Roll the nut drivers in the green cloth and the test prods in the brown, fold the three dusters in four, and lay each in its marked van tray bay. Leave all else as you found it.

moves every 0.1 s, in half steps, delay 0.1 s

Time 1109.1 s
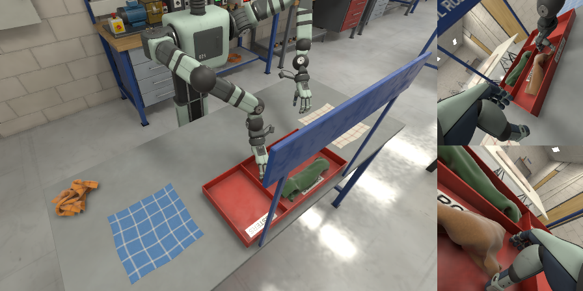C545 R546684402500600500528500404080t512493604i518585605m503586605r489586602e487592426 L593653468495599490476508597053t512493604i517428605m503428605r489428602e590550537

hold
Rt500501500i500498500m500498500r500499500
R500500500t500505500i500495500m500495500r500496500
R501500497t500508500i500492500m500492500r500492500
R503498497t500510500i500490500m500490500r500490500
R503498497t500511500i500489500m500489500r500489500
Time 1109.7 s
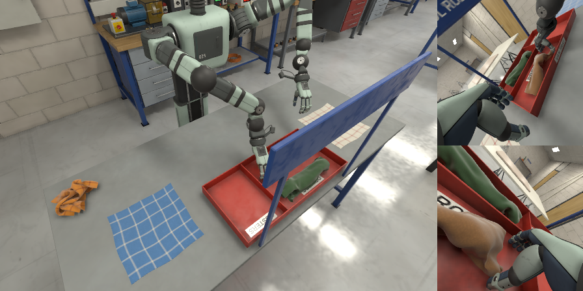C545 R547684401500600500528500404064t513501605i517577605m503578605r489579602e488593427 L593653468495599490476508597053t512493604i517428605m503428605r489428602e590550537

R503498497t500510500i500495500m500490500r500489500
R503498497t500505500i500495500m500495500r500495500
R505498496t500501500i500499500m500499500r500496500
R505500496t500506500i500495500m500499500r500495500
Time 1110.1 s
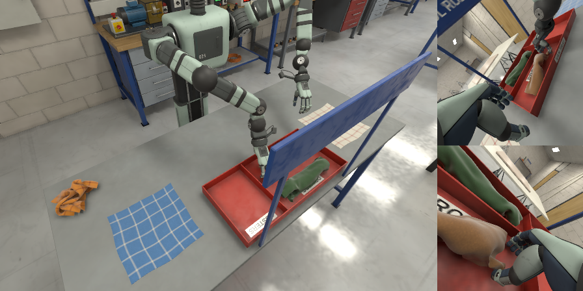C545 R549684400500600500528500404048t513509605i517570605m503569605r489570602e489593428 L593653468495599490476508597053t512493604i517428605m503428605r489428602e590550537

R504500499t500499500i500499500r500499500
R504498499t500501500m500499500r501500500
R503498497i501500500m500499500r500502500
R503498497t500501500i500499500
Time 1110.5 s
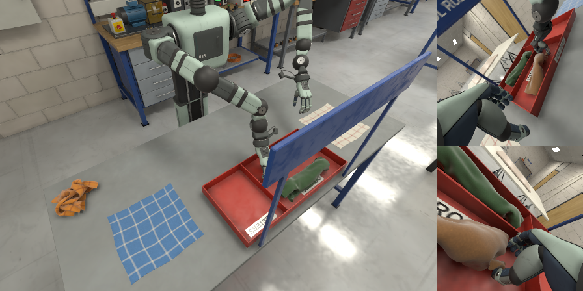C545 R550684400500600500528500404046t513510605i517568605m503569605r490568602e489594429 L593653468495599490476508597053t512493604i517428605m503428605r489428602e590550537

R502498499i500499500
R500498500500502500500t500503500i500498500r500498500
Rt500507499i500496500m500498500r500494500
R496498501t501510499i500495500m500497500
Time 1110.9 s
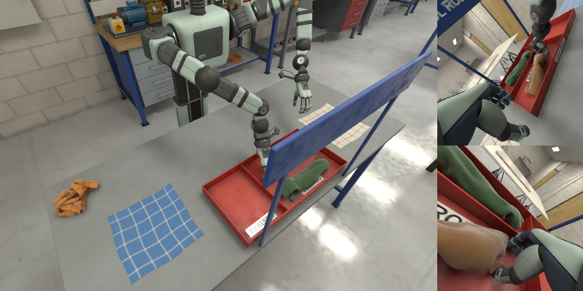C545 R551684399500600500527500404042t513513604i518566605m503568605r489566602e490595430 L593653468495599490476508597053t512493604i517428605m503428605r489428602e590550537

Rt500507500m500497500r500495500
Rt500503500i500497500m500497500r500496500
R496496501m500497500r500495500
R492488502t500499500i500498500m500497500
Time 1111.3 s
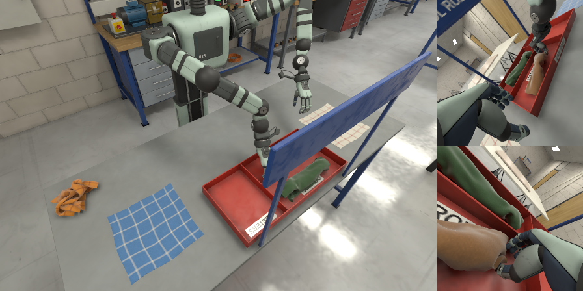C545 R551684399500600500527500404031t513519604i518562605m503564605r489561602e490595430 L593653468495599490476508597053t512493604i517428605m503428605r489428602e590550537

R489480506r500497500
R487478504497498499500r500498500
R487478504t500498500i500501500r500501500
R490474501500500500500t500495500i500505500m500504500r500509500
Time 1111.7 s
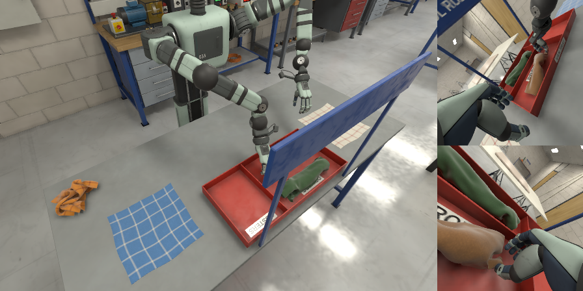C545 R549680400500600499528499404030t513518604i518561605m503562605r489557602e489592428 L593653468495599490476508597053t512493604i517428605m503428605r489428602e590550537

R492474501t500493500i500507500m500506500
R496482501m500505500r500508500
Rr500504500
R496498501
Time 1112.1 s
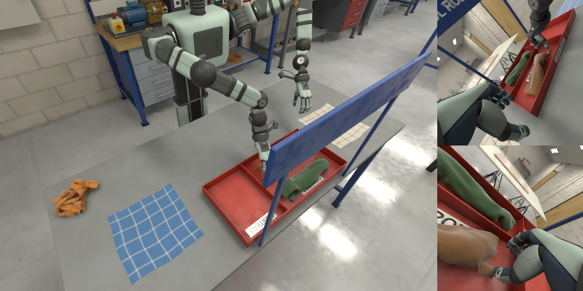C545 R548676400500600500528499404043t513512604i518567605m503567605r489567602e488588426 L593653468495599490476508597053t512493604i517428605m503428605r489428602e590550537

hold
hold
R492484502499494498500t500504500i500497500m500497500r500496500 L491502480501494497500t500496500i500504500m500503500r500503500
R489468504497490499500i500499500m500499500 L488508456501486497500t500494500i500505500m500505500r500505500
R488464502497488499500t501512499i500494500m500497500r500496500 L484510444501484497500i500505500r500505500
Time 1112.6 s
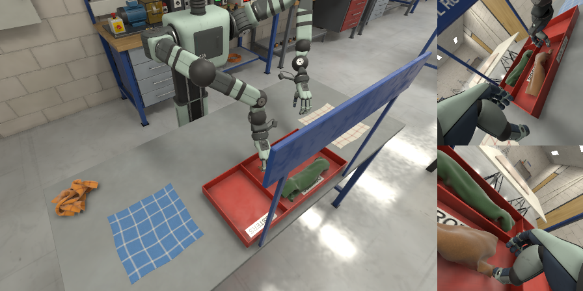C545 R548674401501600499531499405041t513513604i518566605m503566605r489566602e487586425 L592654465496600491473508596049t512492604i517430605m503429605r489430602e589550534

R489464504497488499500t500502500i500498500 L484510444501484497500t500495500i500505500m500505500r500505500
R487464504497488499500t500504500i500496500m500498500 L483508449501486497500t500496500i500505500m500505500r500505500
R487466506498488501500t499497501i500499500m500498500 L484508451501484497500t500498500i500501500m500501500
R490474508500488500500 L488510449501484497500t501494500i500503500m500502500r500502500
